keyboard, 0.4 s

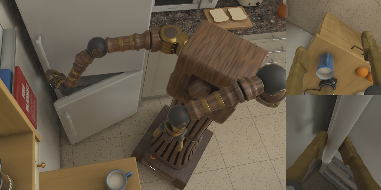R -406 1259 836, -59 42 69, 76 0 65, 21. L 181 950 355, 1 100 0, 85 0 -53, 90. Camera 2087, 8 86 50, 100 -9 0

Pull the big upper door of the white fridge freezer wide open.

R> d6 s22 q2 x20 L> a41 f20 s20 i8 q8 j3 x44
